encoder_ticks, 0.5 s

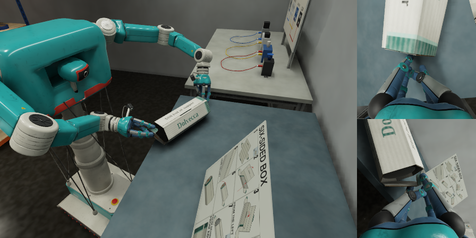R joints 74 21 -107 108 158 85 13, 470 25 880, 91 39 -15, 41 -88 25, 0, tips 0 20 112, 18 0 131, 0 25 131, -18 0 130. L joints 50 67 -53 81 -77 62 -127, 540 355 862, 21 -44 -87, -80 -59 11, 0, tips 0 -20 113, 18 0 131, 0 -24 131, -18 0 131. Torso joints 426. Base. Camera 909 -472 1430, -42 68 -60, 86 51 -2
2892,2285,828,3272,3844,3014,2191,0,0,20,112,18,0,131,0,25,131,-18,0,130,2622,2812,1446,2970,1169,2751,605,0,0,-20,113,18,0,131,0,-24,131,-18,0,131,426,0,0,2048

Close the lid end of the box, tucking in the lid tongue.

2868,2286,873,3268,3862,2990,2117,0,0,22,110,18,0,130,0,21,130,-18,0,130,2622,2811,1445,2969,1169,2750,604,0,0,-21,112,18,0,131,0,-21,130,-19,0,131,427,0,0,2048
